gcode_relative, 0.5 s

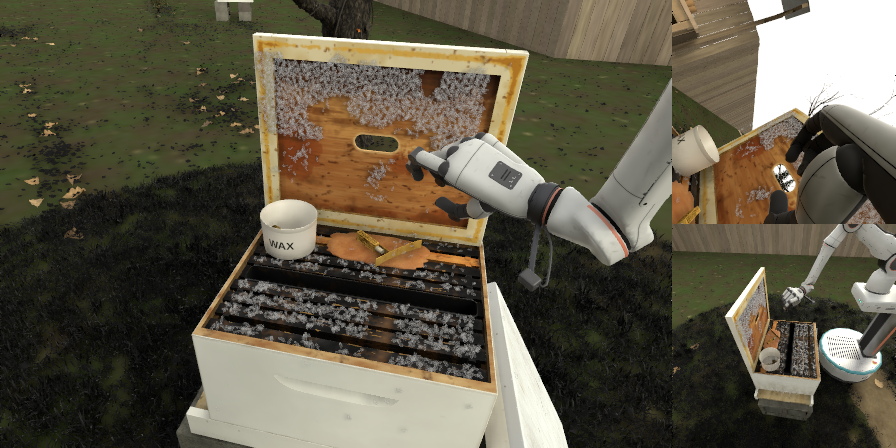R 695 247 844, 64 54 -54, 0 71 70, 27, tips 24 33 154, 23 100 156, 9 62 105, -14 57 93, -30 55 84. Camera -20 262 1220, 82 17 -55, 22 -98 2

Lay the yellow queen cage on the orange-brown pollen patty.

G91 G1 X-0.3 Y-0.9 Z0.8 A0.0 B0.0 C0.0 S27.4
